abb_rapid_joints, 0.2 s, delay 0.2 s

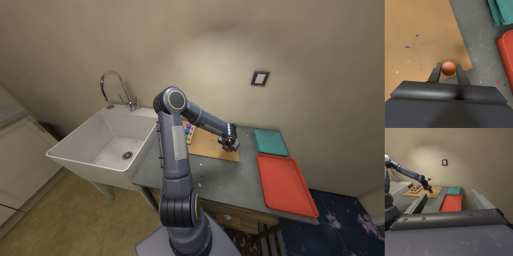R joints 8 -17 -33 111 59 88 69, 335 -288 1225, 57 81 -10, 82 -57 5, 110. L joints 50 29 42 112 105 -39 58, 479 354 881, 36 13 -92, 32 -95 -1, 36. Torso joints 487. Base. Head 56 43. Camera 18 69 1507, 41 61 -68, 83 -56 0
T_ROB_R: MoveAbsJ [7.7,-16.7,-32.9,110.6,59.0,88.0,68.9], vmax, fine, tool0;
T_ROB_R: g_MoveTo 110.0;
T_ROB_L: MoveAbsJ [49.8,28.8,42.0,112.4,105.0,-38.5,57.8], vmax, fine, tool0;
T_ROB_L: g_MoveTo 36.5;
Set_torso [487.3];
Set_base [0.0,0.0,0.0];
Set_head [55.8,42.7];

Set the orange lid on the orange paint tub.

T_ROB_L: MoveAbsJ [62.2,19.3,39.4,116.5,107.4,-28.9,55.1], vmax, fine, tool0;
T_ROB_L: g_MoveTo 26.5;
